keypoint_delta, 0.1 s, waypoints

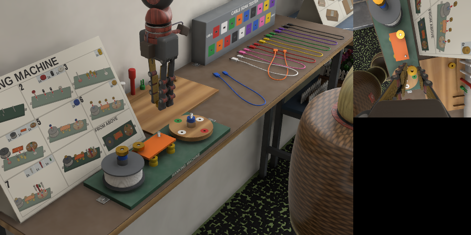R -43 629 1173, 1 100 0, -70 1 71, 27. Base. Camera 761, 0 51 86, 100 0 0

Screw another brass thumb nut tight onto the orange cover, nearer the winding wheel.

R491500465485500521517499477 B500500500
